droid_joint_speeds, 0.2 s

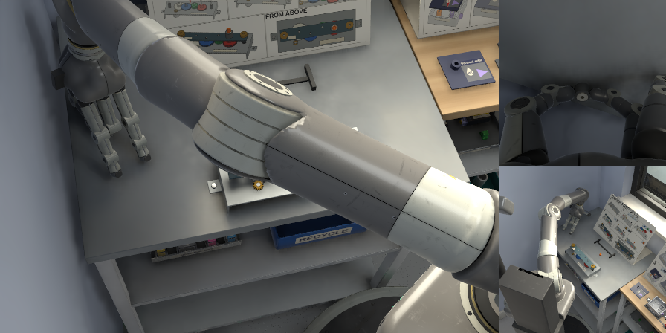R joints -29 72 -46 56 33 85 148, 772 166 10, -2 18 -98, -99 11 4, 24, tips 0 -25 158, 30 121 160, 0 22 160, -30 125 157. Torso joints 683. Base. Camera 144 446 1004, 32 -37 -87, -71 -70 4

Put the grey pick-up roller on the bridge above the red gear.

[0.00, 0.00, 0.00, 0.00, 0.00, 0.00, 0.00, 0.86, 0.000, -0.015, -0.003, 0.000, 0.000, 0.000, 0.000, 0.008, 0.001, 0.000, 0.000, 0.000, 0.000, 0.000, 0.000, 0.00]
